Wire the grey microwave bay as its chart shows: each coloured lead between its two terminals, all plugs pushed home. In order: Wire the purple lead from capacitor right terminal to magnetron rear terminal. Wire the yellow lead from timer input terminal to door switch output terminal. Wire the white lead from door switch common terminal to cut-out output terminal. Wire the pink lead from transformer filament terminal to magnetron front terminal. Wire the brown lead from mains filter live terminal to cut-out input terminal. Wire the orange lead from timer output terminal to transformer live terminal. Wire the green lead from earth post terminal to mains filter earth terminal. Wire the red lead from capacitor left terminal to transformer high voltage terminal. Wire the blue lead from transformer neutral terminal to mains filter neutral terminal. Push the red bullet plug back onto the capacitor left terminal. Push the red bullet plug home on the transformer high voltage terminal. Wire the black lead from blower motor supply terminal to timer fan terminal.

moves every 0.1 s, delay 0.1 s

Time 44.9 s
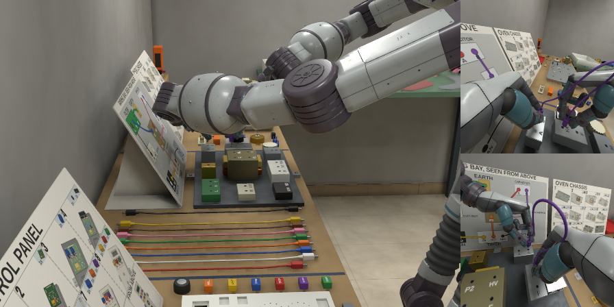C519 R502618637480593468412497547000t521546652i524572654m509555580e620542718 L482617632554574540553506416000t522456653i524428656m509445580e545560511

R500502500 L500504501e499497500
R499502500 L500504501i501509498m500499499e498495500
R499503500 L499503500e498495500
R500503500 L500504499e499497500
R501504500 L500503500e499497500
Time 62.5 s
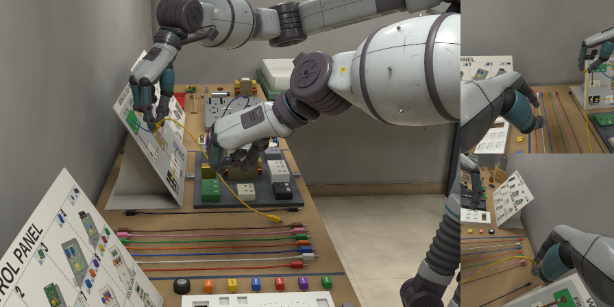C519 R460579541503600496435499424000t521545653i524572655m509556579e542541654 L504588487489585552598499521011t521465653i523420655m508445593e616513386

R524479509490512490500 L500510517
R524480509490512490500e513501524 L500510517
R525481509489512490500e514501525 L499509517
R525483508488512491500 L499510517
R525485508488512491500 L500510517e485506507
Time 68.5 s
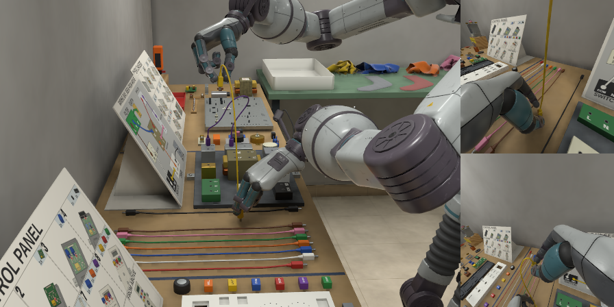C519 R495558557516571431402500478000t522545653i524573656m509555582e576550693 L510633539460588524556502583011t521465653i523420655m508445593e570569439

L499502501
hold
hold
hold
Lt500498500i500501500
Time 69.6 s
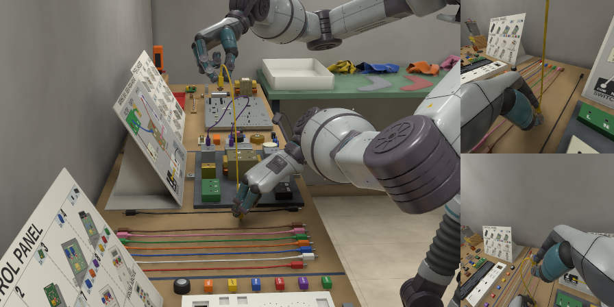C519 R495558557516571431402500478000t522545653i524573656m509555582e576550693 L510634539460588525556502583001t521457653i524426655m508445593e570569439

Lt500498499i500503499
Lt501492497i502509497m501500497
Lt502486495i503514495m501501496
Lt502484494i503515494
Lt502484495i502516495m500500496
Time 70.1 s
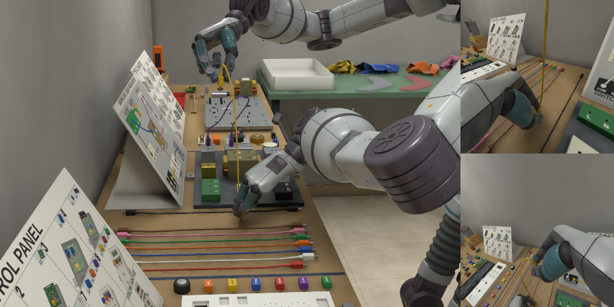C519 R495558557516571431402500478000t522545653i524573656m509555582e576550693 L510634539460588525556502583000t521455653i525428655m509445591e570569439

Lm500500496
Lm500500496
Li502516494m500500496
L500498500
R502503502500501500500 L501487501500501500500m500500496
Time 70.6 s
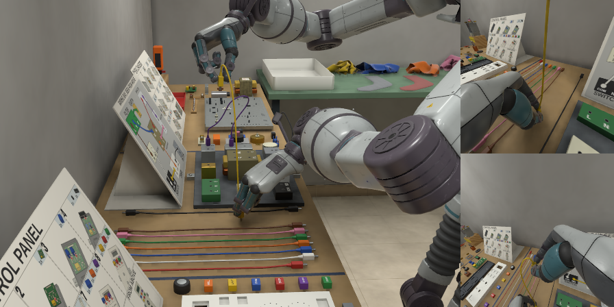C519 R495558557516571431402500478000t522545653i524573656m509555582e576550693 L510634539460588525556502583000t521455653i524428655m509446585e570569439

R505506505 L502474503500503500500e495489495
R511514511500502500500 L505462507500508501500m500500497e493480490
R516521516500504500500 L508455510500513501500e494475486
R516521517500504500500 L510452513500517501500m500499498e495473483
R515519515500504499500 L511453514501518501500e496472483
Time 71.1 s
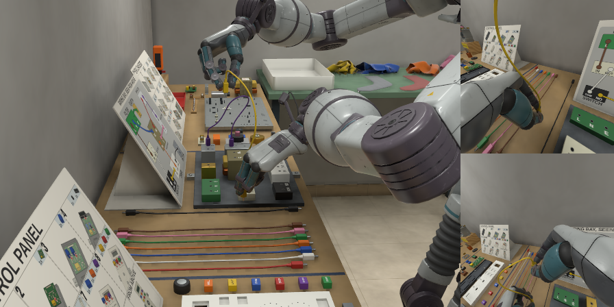C519 R499563561513571431402500482000t522545653i524573656m509555582e582550697 L512619542462588529565503576000t521455653i524429655m509446580e568562435

R516522516500504499500 L511457515501518502500e496474485
R520526520501505499500 L511461517501518501500e497476488
R524532524501506499500 L514470521501517501500e497481492
R527533527500506499500 L516477523501516501500e496486496
R528536529500506499500 L517490524501514501500e497495500
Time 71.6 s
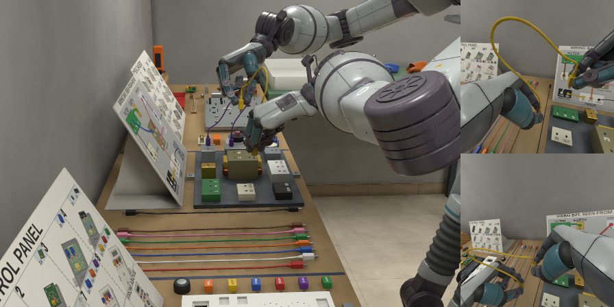C519 R510578572507571430400501492000t522545653i524573656m509555582e601549709 L520596552472586542587505549000t521455653i524429655m509445579e565548429

R528536528500507499500 L516499524501513501500e497501503
R527535527501507499500 L516507523501513501500e499504504
R527537527501506499500t501507498 L516516522502513500500e501507503
R526536527500506500500 L515524522502515500500e503509501
R527538526500507499500 L514532521501516500500e505511501
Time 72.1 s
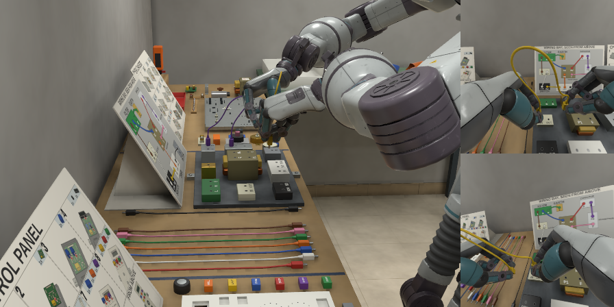C519 R524598588499571430400503504000t522545653i524573656m509555582e621543718 L529599565482586549596505526000t521455653i524429655m509445579e564550431

R523540523501506499500 L513540519502515501500e508515501
R518541519501505500500 L511544516502513501500e509517502
R512540511t501507498i501493498 L507543509501508500500e509518502
R505532504t501509498i501492498m500500499 L503534503501504500500e508515502
R501518501t501510497i501490497m500501498 L500519500501501500500e506508500
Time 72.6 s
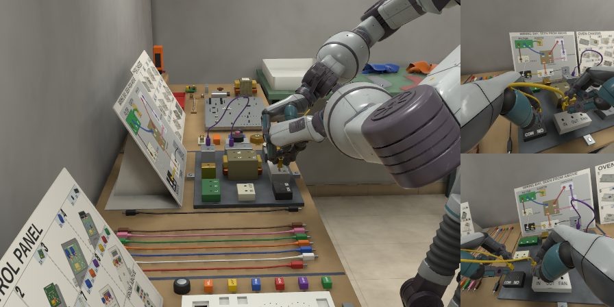C519 R534618597494571430401503512000t522545653i524573656m509555582e631547718 L535620573492585552600506505000t521455653i524429655m509445579e568558432

R500506500t501511497i501489497m500501497 L500508500
R500500500t501507498i501492498
R501501500500501499500t501505498i501493498m500499500 L501501500
Rm500499502
R500500500t501506498
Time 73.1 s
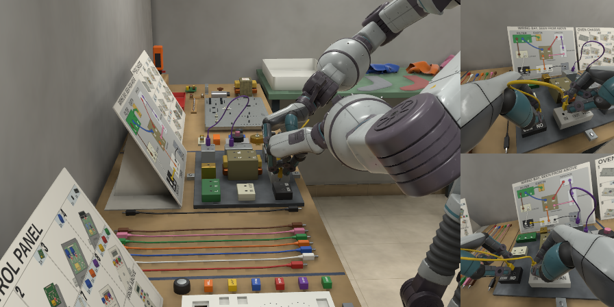C519 R534621597494572430401503513000t522545653i524573656m509556580e632548718 L535623574493584553600506505000t521455653i524429655m509445579e569559432

Rm500500502
Rt501508498i501493498 L500500500500500499500
R502501499501500501500t501509498i501492498m500500499 L501501499500500495500
R505502498501500503500m500501498 L501502499501500492500
R504503498m500501497 L501504499501500494500
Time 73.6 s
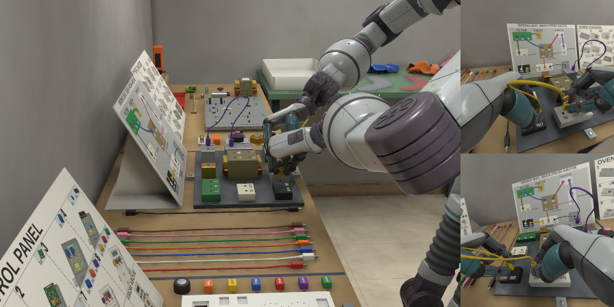C519 R534621597493572431401502513000t522545653i524573656m509555582e632548718 L535623573496585553600501505000t521455653i524429655m509445579e568558432

R502503499i502491497 L500504499500500497500
R500503500 L500504500
R499503500 L499504500
R500503500 L500504500
R500503500 L500503500
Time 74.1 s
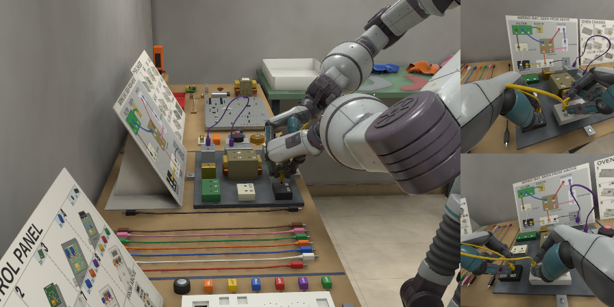C519 R535623597492572431401501513000t522545653i525573656m509556579e634550717 L536626573500584554600497505000t521455653i524429655m509445579e569558432

R500504500 L500503500
R500504499 L500504500e498500502
R500505499t502510497i501491497m500500499 L500505501
R500506499t502512496i501489497 L500506501
R500506499t502513495i501487496 L500507500
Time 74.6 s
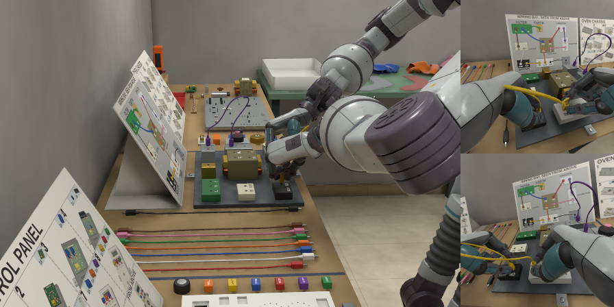C519 R535625597491572431401501513000t523546653i525573656m509556579e634552716 L536627574500584554600497505000t521455653i524429655m509445579e568559432

R500507499t502514495i502485495 L500507500
R500507499t501515495i502483494 L500508500
R500506498t501516495i503481494 L500507501
R500501499 L500503501
R500499500 L500501500
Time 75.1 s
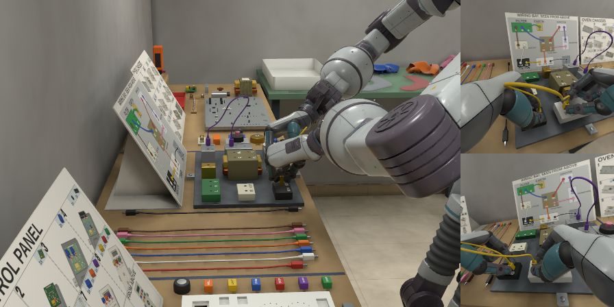C519 R535626596491572431401501513000t523546653i524573656m509556578e634553716 L536628573500584554600497505000t521455653i524429655m509445579e569560432

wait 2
Rt500512496i502487496
Rt500508497i501491497
Rt500506498i501493498
Rt500502499i500497499
Rt501500500i500499500
Ri500501500
Rt501500500
R499501500t500499500i500501500
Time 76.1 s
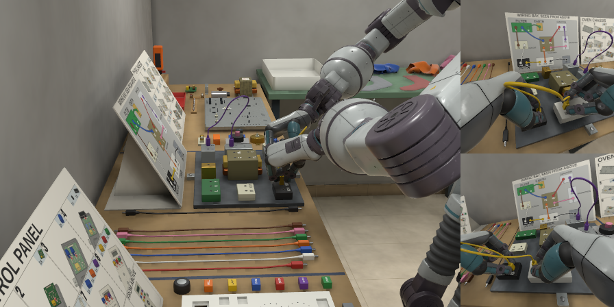C519 R535626596492572431401501513001t523544653i524575656m509556578e634553716 L536628573500584554600497505000t521455653i524429655m509445579e569559432

R499500500t500497500i500502500
R499498499t499494500i499505499m500498503
R499497498i499503499m500499505
R500498498t500497500i500501499m500499510
Rt499500500
Rt500501500m500500504
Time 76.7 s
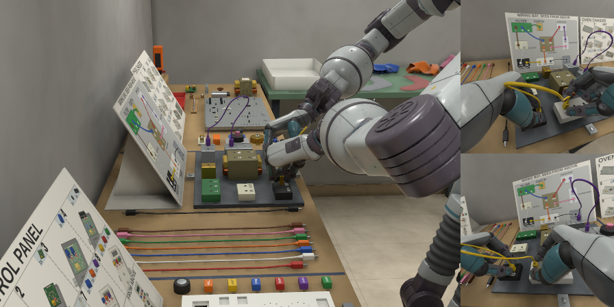C519 R535625596492572431401501513007t522538653i523578655m509554586e634553716 L536628573500584554600497505000t521455653i524429655m509445579e569559432

Rm500500503
Rt500501500i500498500m499500505
Rt500504500i500495500
Rt500504500
Rt500504500i501495500
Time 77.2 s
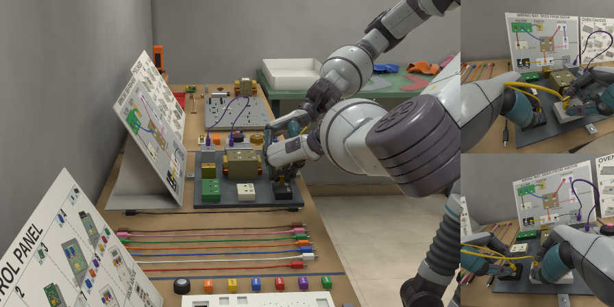C519 R535625596492572431401501513003t522541653i524575655m508554593e634553716 L536628573500584554600497505000t521455653i524429655m509445579e569559432

Rt500504500i500499500
Rt500504500
Rt500505498i501494498m500500499
Rt501510497i502487496m501499496
Rt501514495i503482494
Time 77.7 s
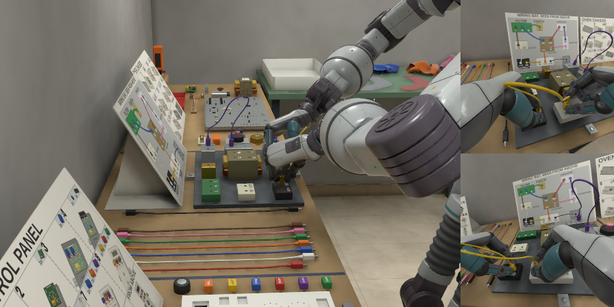C519 R535625596492572431401501513000t522545653i524572655m508554592e634553716 L536628573500584554600497505000t521455653i524429655m509445579e569559432

Rm500500496
Rt502515495m500500496
Rm500500496
Rm500500496
hold
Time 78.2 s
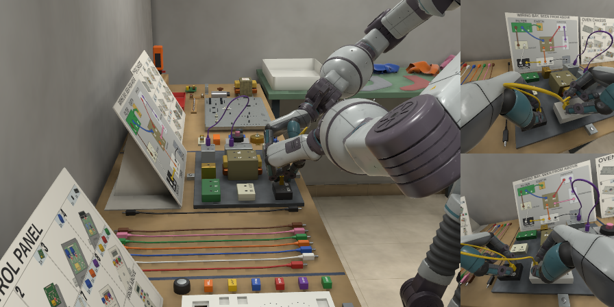C519 R535625596492572431401501513000t522545653i524571655m509554585e634553716 L536628573500584554600497505000t521455653i524429655m509445579e569559432

R499501499501500499500m500500496
R499501499502500498500
R499502499m500500496
R499504499
R499505500m500501498
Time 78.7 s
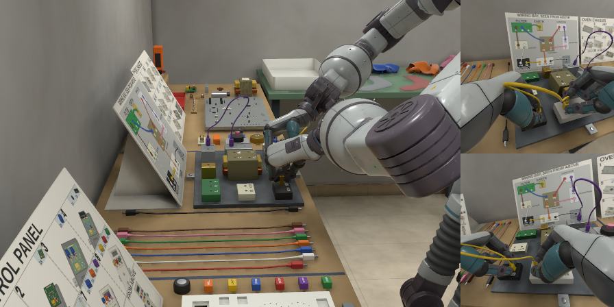C519 R535626595493573432401502513000t522545653i524571655m509554580e632553716 L536628573500584554600497505000t521455653i524429655m509445579e569559432

R500506500
R500507499
R500507499
R500504500
R499502500
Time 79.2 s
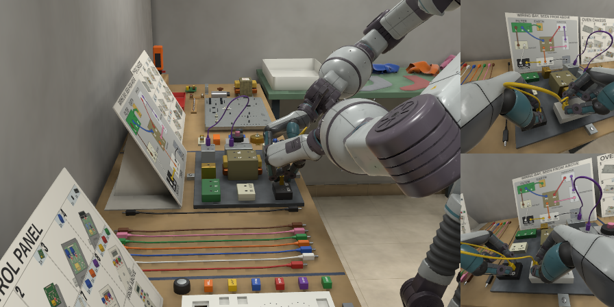C519 R535627596493573432401502513000t523545653i524571655m509555579e633553716 L536628573500584554600497505000t521455653i524429655m509445579e569559432

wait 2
Rt500512496i502488496m500501499 Lt502484495
R500502499t500504499i501496499m500501500 Lt502490497i502510497m500500502
Rt500499500i500501500m500499500 Lt501501499i500499499m500501505
Rm500499501 Lt500508500i499492500m500501511
Rt500499500 Lt500509500i498491500m500501507
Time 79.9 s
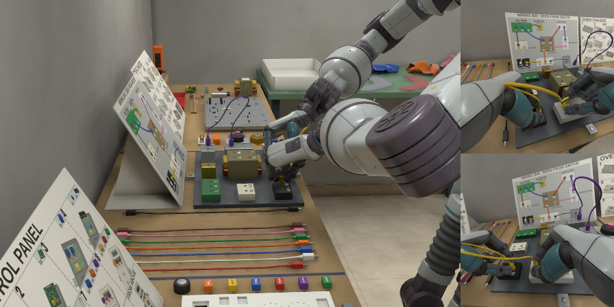C519 R535627595493573432401502513000t522543653i524573655m509555579e633554715 L536628573500584554600497505001t521457653i524426654m509446584e569560432

Rt500499500i500501500 Lt500509501i499491501
Rt500497500i499503500 Lt500504500i499497500m499500503
Rt500493500i499508500m500500502 Lt500501500
Rt500493500m500497505 Lt500499500i500501500
Rt499496500m500499508 Lm500499503
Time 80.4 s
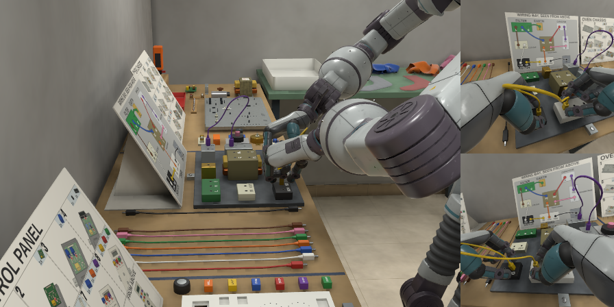C519 R535627595493573432401502513008t522538653i524578655m509554581e633554715 L536628573500584554600497505012t521465653i523419655m508446590e569560432

Rm500500505
Rm500500504
Rm500500503
hold
Rm500500503
Rm500500503
Rm500501502
R500499502t500502500i500498500m500502502 L500499500
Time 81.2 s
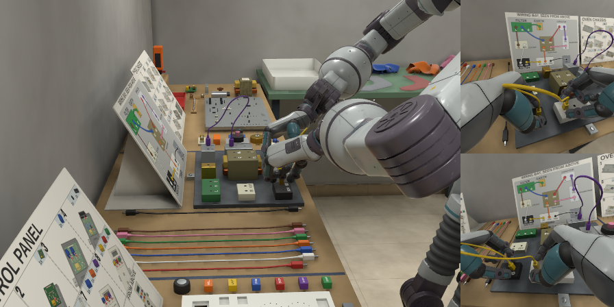C519 R535627595493573432401502513011t521535653i523581655m509553591e633554715 L536628573500584554600497505011t521464653i523419655m508445593e569560433

R501490509 L500494497
R502479518t501507498i501493498m500501499 L500488493e500490492
R502468526t500502500i500498500m499500500 L500481489e501484488
R503462532t500504499i500495499m500500499 L501478486e502482486
R502457532501499499500t501507498i501492498m500500496 L501476486e503482485
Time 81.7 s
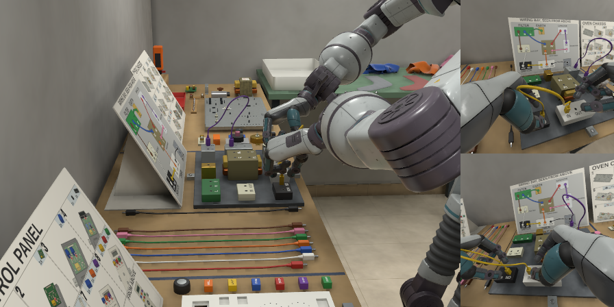C519 R535616604492573432401502513005t522540652i524576654m508555592e633541720 L536622570500584554600497505011t521464653i523419655m508445593e569556430

R500458528502497499500t500498500i500501500m500500501 L500477486e503483485
R494462513504495500500t499496501i499505501 L500479488e503484487
R490469498506493500500m500500503 L499483490e503486489
R488471489507491499500t500498501 L500484491e503487491
R485470483509489500500 L499481489e504485488
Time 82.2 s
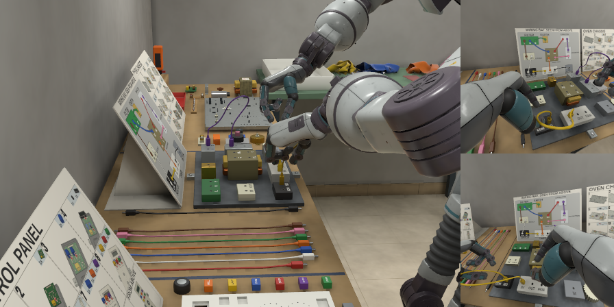C519 R533595611499579439400502504007t521538653i523578655m509555593e631515725 L536611563500584554600497505011t521464653i523419655m508445593e571546421

R482468476511487501500 L499477487e505483486
R481467472512485501500 L499477485500500500500e507481485
R481465471512485501500 L498479483e509481484
R481465471512485502500 L494485479500498500500e512483483
R481467471512485503500 L492492476500497500500
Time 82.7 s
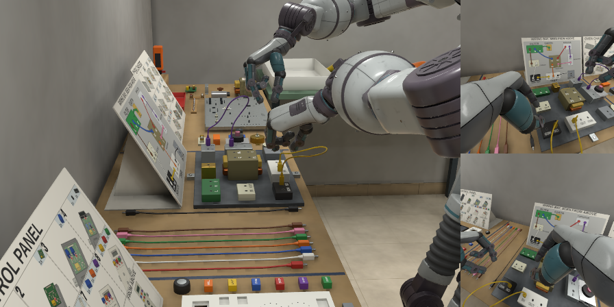C519 R524580600510589456402502481008t521538653i523578655m509555593e620534720 L535600556499584554600498505011t521464653i523419655m508445593e574538415

R480468471512485504500 L490495474500497500500
R480470470512486504500 L490496473500497500500
R480473469511486505500 L490496473500497500500e517488484
R480476468511486506500 L490496474500497500500e517487485
R479480467511486506500 L490496474500496500500e517489486
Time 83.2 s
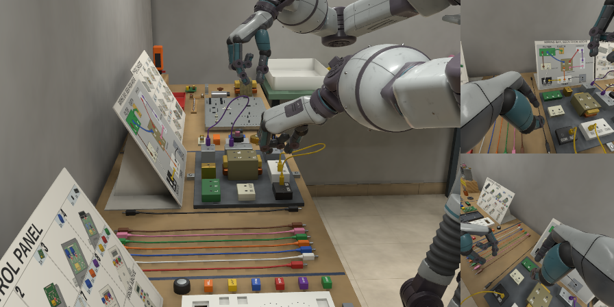C519 R513563583511598481411501454008t521538653i523578655m509555593e585549700 L529597540496584553599498512011t521464653i523419655m508445593e585531404

R477482467511486507500 L489496474500496500500e518490486
R477488465510486508500 L490497474500497500500e518491487
R477490464509486508500 L490495474499497501500e518490487
R477494463509486508500 L490496473499497501500e518490488
R476497463509486509500 L490496474500496500500e518491489
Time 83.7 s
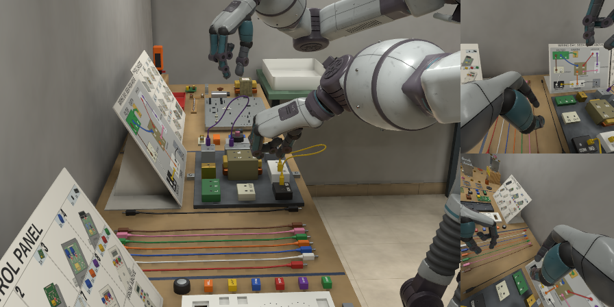C519 R501557567501600500425501434008t521538653i523578655m509555593e564548683 L524595528492585553598499517011t521464653i523419655m508445593e593527398

R476499462508486510500 L490497474500496500500e517492489
R476500462507486511500 L490496474500497500500e517491490
R476502462507486511500 L491497474500497500500e516492491
R475499462506486511500 L490494474500497501500
R475501463506486511500 L490497474500496500500
